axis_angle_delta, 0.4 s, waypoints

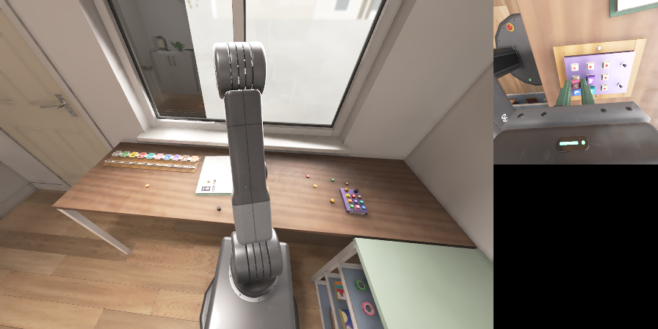R 352 10 54, 0 0 -100, 100 0 0, 17. Base. Camera -87 8 739, 71 7 -70, 10 -100 0

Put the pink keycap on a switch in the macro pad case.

position: 0.0 0.0 -0.5; gripper: 0.0
base: 0.0 0.0 0.0
